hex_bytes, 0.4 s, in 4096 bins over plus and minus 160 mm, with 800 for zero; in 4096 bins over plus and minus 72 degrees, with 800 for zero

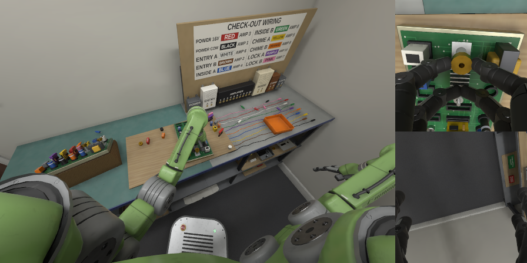R 564 577 162, 0 100 0, -12 0 99, 126, tips 18 -74 147, 18 74 147, -18 74 147, -18 -74 147. L -9 624 382, -3 100 8, -94 0 -33, 18, tips 19 17 147, 18 -17 147, -18 -6 143, -18 6 143. Base. Camera 703, 0 79 62, 100 0 0

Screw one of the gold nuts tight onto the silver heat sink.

80080080080080080000080080080080080080080080080080080080085375A7F9878800D85F90800800800800800800800800800800800800800800800
